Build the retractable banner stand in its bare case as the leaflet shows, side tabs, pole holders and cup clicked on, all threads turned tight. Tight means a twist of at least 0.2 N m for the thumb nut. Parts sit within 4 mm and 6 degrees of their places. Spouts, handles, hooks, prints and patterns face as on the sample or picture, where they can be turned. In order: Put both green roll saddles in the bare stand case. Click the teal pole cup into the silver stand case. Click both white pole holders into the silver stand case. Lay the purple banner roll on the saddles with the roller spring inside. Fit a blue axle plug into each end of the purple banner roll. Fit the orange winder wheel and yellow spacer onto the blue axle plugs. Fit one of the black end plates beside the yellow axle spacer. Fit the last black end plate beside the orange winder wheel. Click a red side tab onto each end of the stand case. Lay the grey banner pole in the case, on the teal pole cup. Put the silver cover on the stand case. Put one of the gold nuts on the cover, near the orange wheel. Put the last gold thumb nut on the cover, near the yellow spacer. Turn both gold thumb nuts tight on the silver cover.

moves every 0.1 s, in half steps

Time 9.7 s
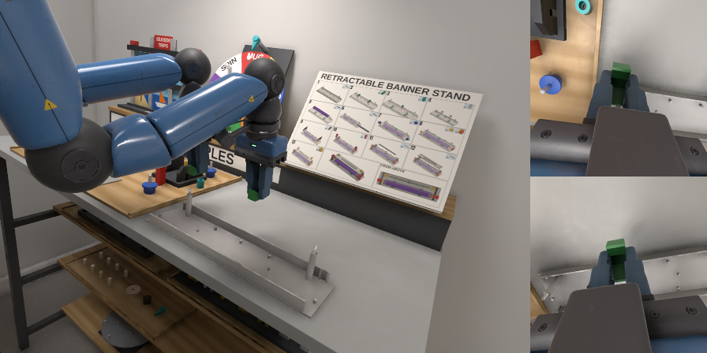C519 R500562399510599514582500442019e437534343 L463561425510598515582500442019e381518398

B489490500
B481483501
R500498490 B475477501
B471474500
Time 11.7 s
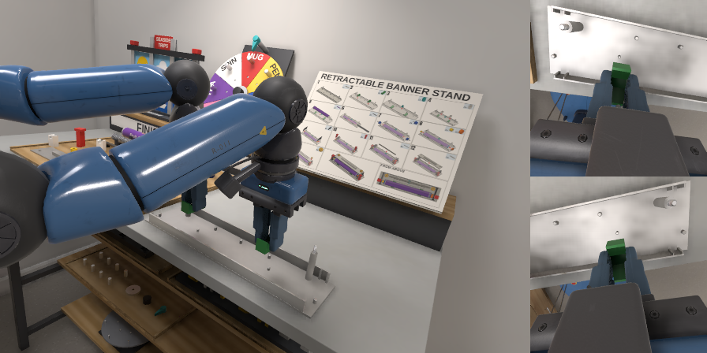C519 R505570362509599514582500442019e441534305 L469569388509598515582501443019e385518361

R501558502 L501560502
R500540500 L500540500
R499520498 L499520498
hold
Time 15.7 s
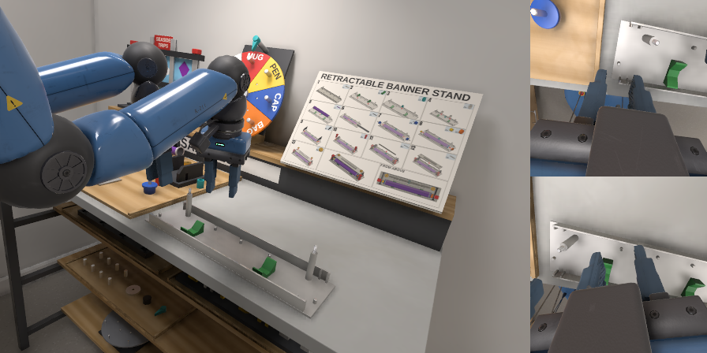C519 R479563401503599517599500483038e440529323 L445563403510598515582500442030e370527364

R436500591500472500500 L446500535
R436498591501470502500 L446500535
R436498588501470502500 L448500534
R438498584502472499500 L450500533
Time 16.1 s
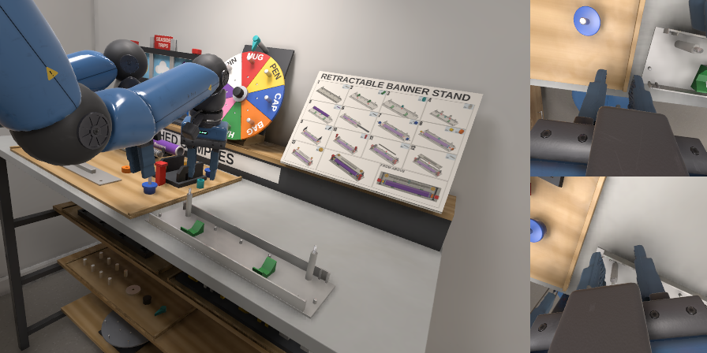C519 R465563422499599517600500506038e439522336 L434563411510598515582500442030e363530365

R443498578502474499500 L454500529
R456498558500480500500 L466500521
R472498539501488502500 L476498515
R489500518503494500500 L488500507
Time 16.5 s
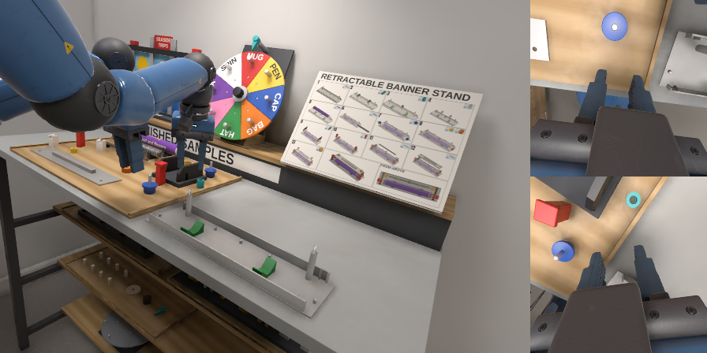C519 R456563434497599517598500519038e437515347 L427563416510598515582500443030e358532366

L497500500
R500498497500500500500
hold
B501501500
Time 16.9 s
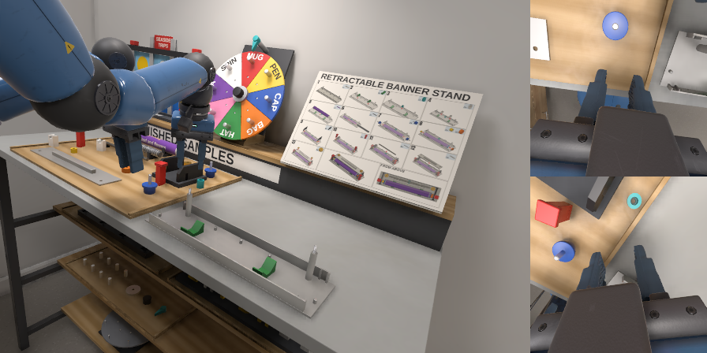C519 R456563433497599517598500519038e436514347 L427563416510598515582501442030e358532366

B505502500
B512504500
B519506500
B524508499
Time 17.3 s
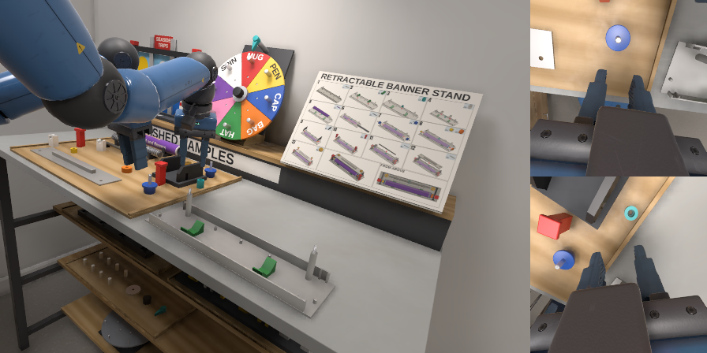C519 R458562439497598517598499519038e438515352 L428562421510598515582501442030e359532371

R503506508 B525508499
B522507499
B517505500
B510503500
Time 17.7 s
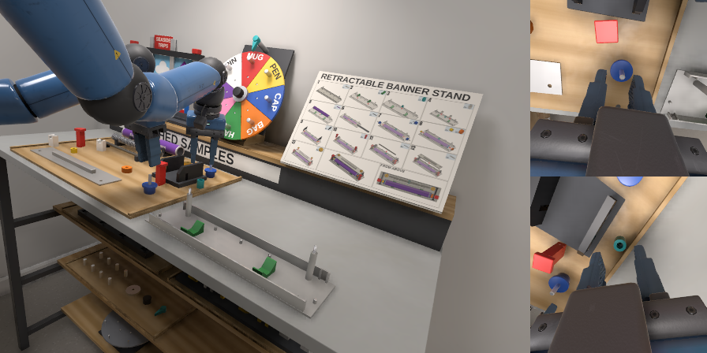C519 R461564450497599516598500519038e441514362 L432563432510598514582500442030e363532381

hold
hold
hold
hold
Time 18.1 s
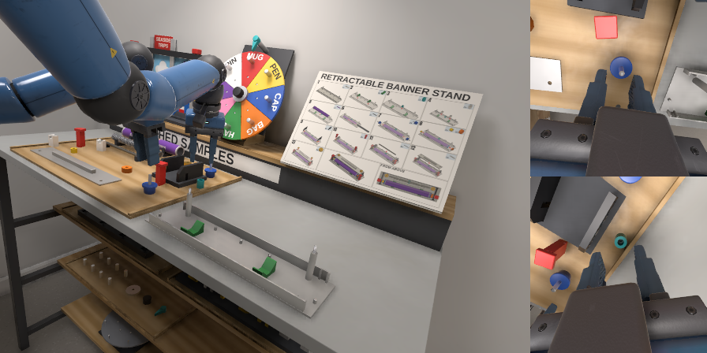C519 R461563448497598517598500519038e441514362 L431563430510598515582501442030e363532381

hold
hold
hold
hold
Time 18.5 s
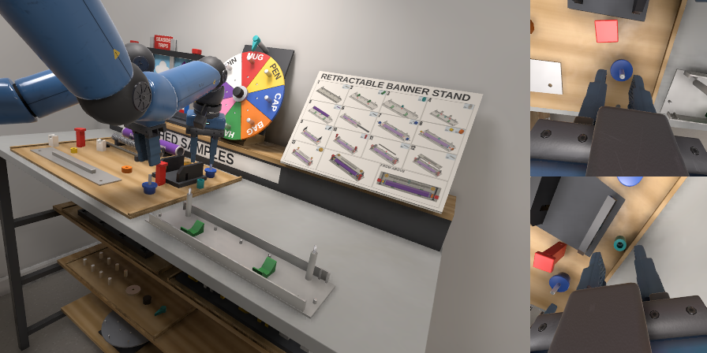C519 R461563449497599517598500519038e441514363 L432563431510598515582500442030e363532381

hold
hold
R500520500
R501542502
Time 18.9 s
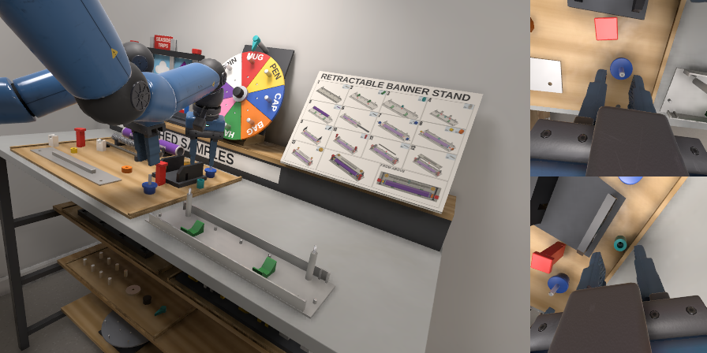C519 R461566449497599517598500519038e441514362 L432563431510598515582500442030e363532381

R501556502
R501560502501500502493
R500546500
R500528500
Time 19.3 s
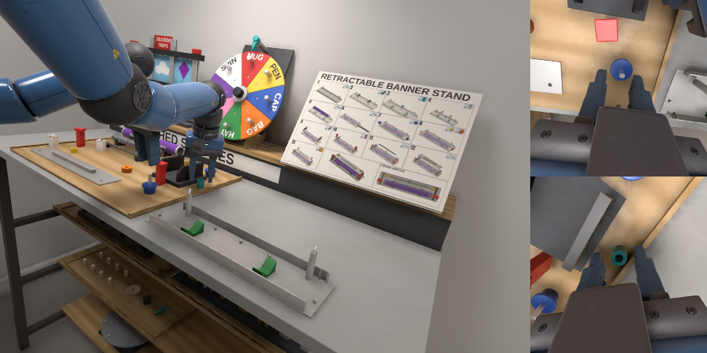C519 R461577449496598517598500519032e441515362 L432563431510598515582500442030e363532381

R500512500
hold
hold
R499500498500500500478
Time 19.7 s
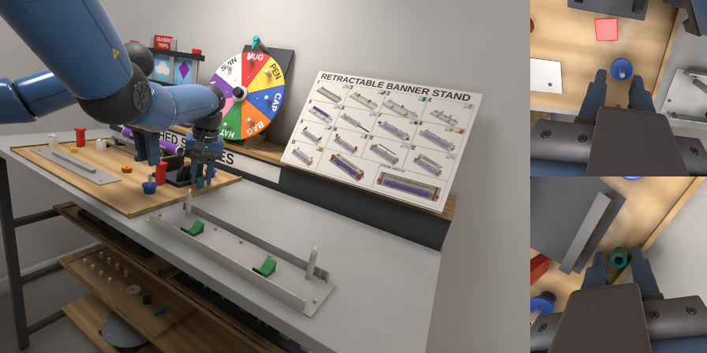C519 R461578449496598517598500519024e441514362 L432563431510598515582500442030e363532381

hold
hold
hold
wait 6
R499480498
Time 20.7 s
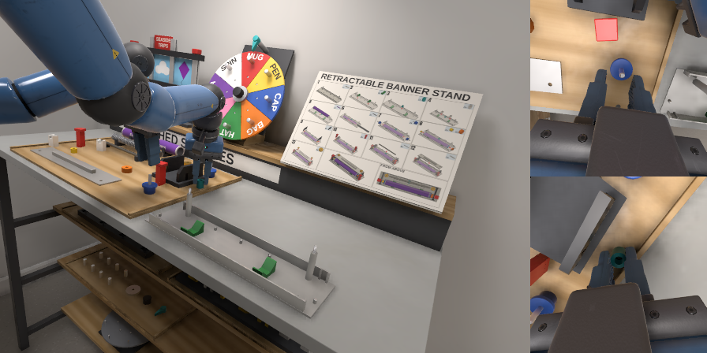C519 R461579449496598517598500519018e441515362 L432563431510598515582500442030e363532381

R499458498
R500436497
R504426492499502498500
R519434466499512498500
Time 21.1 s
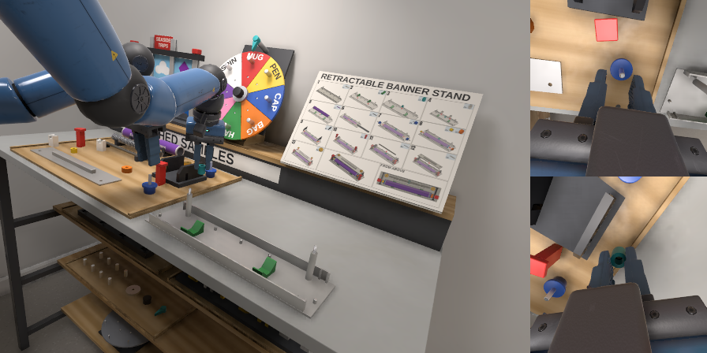C519 R461566448497598517598500519018e441515362 L432563431510598515582500442030e363532381

R535454436500522500500
R545476416501530502500
R550492407498534501500
R551502404498534501500
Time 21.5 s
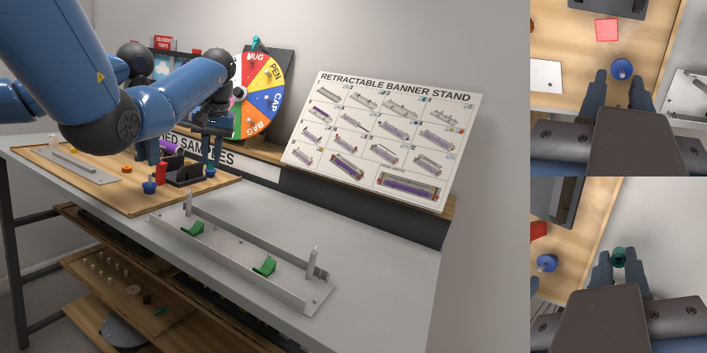C519 R470559431500598518600500498018e442524349 L432563431510598515582500442030e363532381

R551502404500534500500
R551502404500536500500
R551502404498536501500
R551502404499536498500
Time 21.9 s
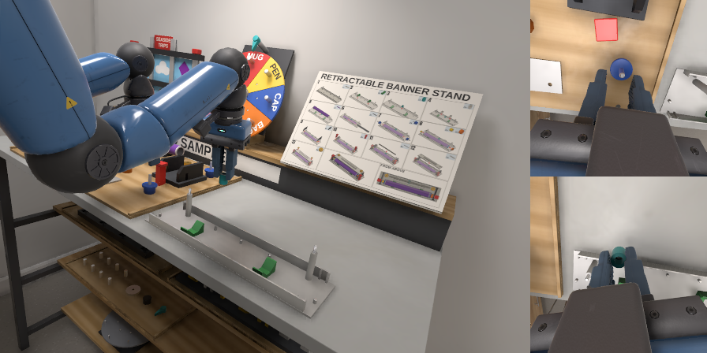C519 R479559413504598518597501474018e442531335 L432563431510598515582500442030e363532381

R550502407499534498500
R548502411500532500500
R543500418498530501500
R533500438498524501500
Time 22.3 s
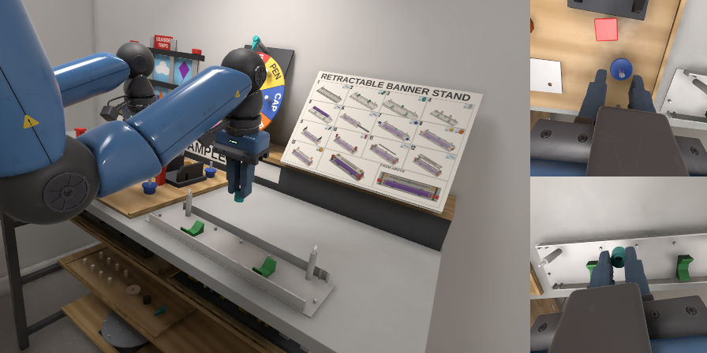C519 R491559390509598516586501448018e441535324 L432563431510598515582500442030e363532381

R520500460500514500500
R510502480499506498500
R504500495499502498500
hold
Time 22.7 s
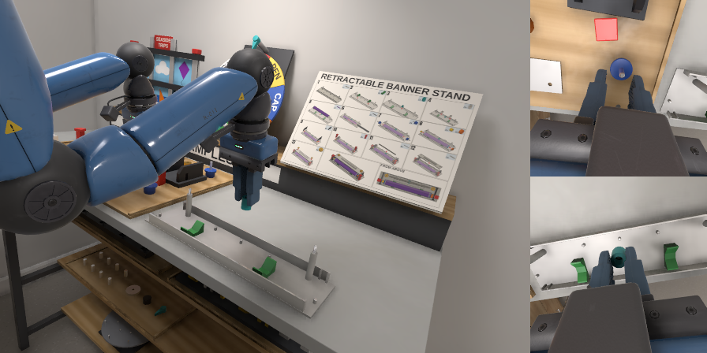C519 R494560385510598515582500443018e440535321 L432563431510598515582500442030e363532381

hold
R498518501
R498540501
R500558500
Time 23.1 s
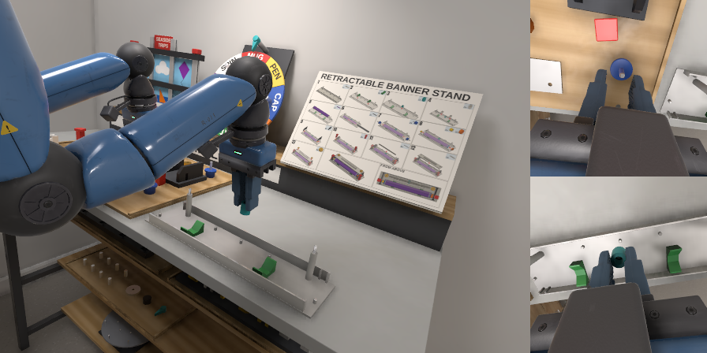C519 R494564385510598515582500443018e439536320 L432563431510598515582500442030e363532381

R500566500
R498556501
R498538501
R500520500
